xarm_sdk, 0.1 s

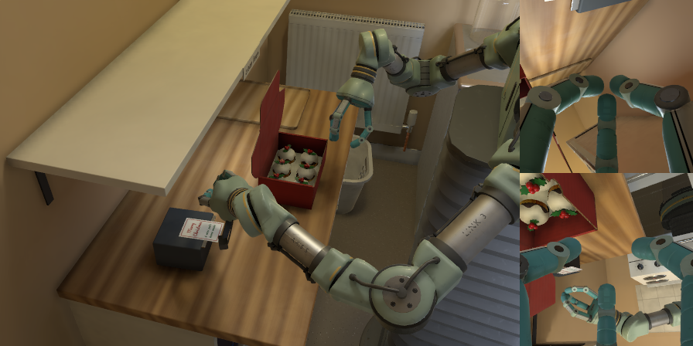R 433 0 174, 9 63 -77, -70 59 40, 51, tips 0 -34 146, 29 17 147, -29 17 146. L 634 292 164, 66 -56 -50, 65 76 0, 8, tips 0 12 147, 10 -6 147, -10 -5 147. Base. Camera 235 1003 886, 30 -71 -64, -92 -39 1
right.set_servo_cartesian([433.2, 0.4, 174.0, 152.7, 29.5, -144.2])
right.set_gripper_position(306)
right.move_thumb(0.0, -33.5, 146.4)
right.move_index(29.1, 16.9, 146.5)
right.move_middle(-28.9, 17.2, 146.4)
left.set_servo_cartesian([633.5, 292.0, 163.6, 179.9, 60.1, 139.4])
left.set_gripper_position(46)
left.move_thumb(0.0, 12.3, 147.1)
left.move_index(10.0, -5.7, 146.6)
left.move_middle(-10.4, -5.4, 146.5)
base.move(0.0, 0.0, 0.0)

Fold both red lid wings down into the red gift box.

right.set_servo_cartesian([433.4, -0.7, 173.9, 152.5, 29.6, -144.2])
right.move_index(28.4, 16.6, 146.6)
right.move_middle(-29.1, 17.2, 146.4)
left.set_servo_cartesian([633.6, 291.1, 163.9, 179.6, 60.0, 139.1])
left.set_gripper_position(49)
left.move_thumb(0.0, 12.1, 147.2)
left.move_index(10.0, -6.2, 146.7)
left.move_middle(-10.8, -5.6, 146.7)
base.move(-3.9, 29.8, -3.6)
